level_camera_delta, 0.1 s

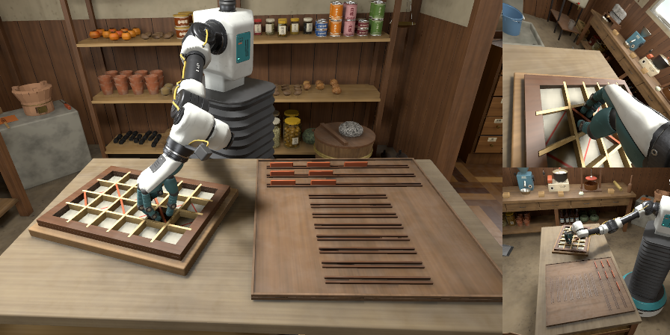R -219 486 646, 1 100 -1, -87 0 -49, 13, tips 16 32 124, 20 60 125, 4 59 125, -9 38 59, -21 38 55. Base. Camera 531, -1 50 87, 100 3 0

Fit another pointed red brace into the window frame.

R508480503500498500501t500500500i500500500m501500499r500500500l501500500
